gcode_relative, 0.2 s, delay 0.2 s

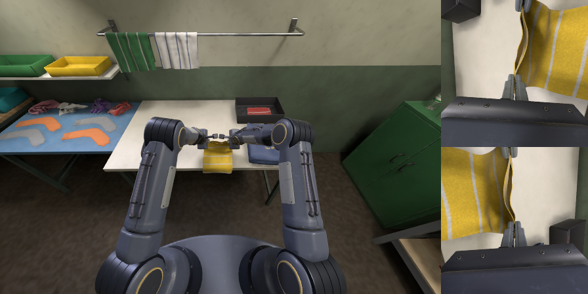R 707 -57 906, 58 24 -78, 80 1 60, 3. L 707 78 908, 59 -22 -78, -80 -1 -60, 3. Base. Head 0 49. Camera 52 -1 1603, 66 0 -75, 0 -100 0

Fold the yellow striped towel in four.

T1 G91 G1 X17.2 Y0.1 Z-6.9 A0.0 B2.4 C-0.1 S3.8
T2 G91 G1 X17.5 Y0.0 Z-6.8 A-0.2 B1.8 C-0.1 S3.8
